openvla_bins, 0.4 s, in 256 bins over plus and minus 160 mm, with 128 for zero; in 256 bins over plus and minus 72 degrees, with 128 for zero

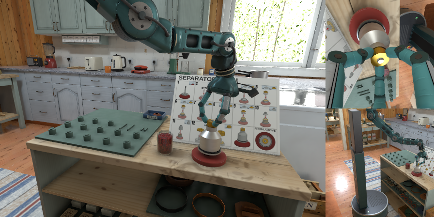R 168 42 596, -25 96 13, -79 -12 -60, 26, tips 0 -21 151, 17 10 151, -20 11 152. Base. Camera 340, 3 -96 -28

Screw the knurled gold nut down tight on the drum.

128 128 128 128 128 128 53 128 110 136 149 140 141 104 142 142 128 128 128
